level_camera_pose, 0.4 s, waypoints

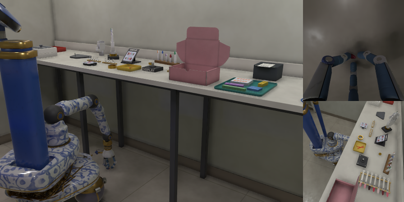R -332 1135 1939, 0 100 0, 59 0 81, 22, tips 0 -16 147, 18 10 147, -18 10 147. Base. Camera 1153, 0 30 95, 100 1 0
R417784735500600500559500581022t500500500i500500500m500500500 B500500500

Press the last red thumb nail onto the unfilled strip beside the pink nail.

R417784735503600504554495584021i499500500
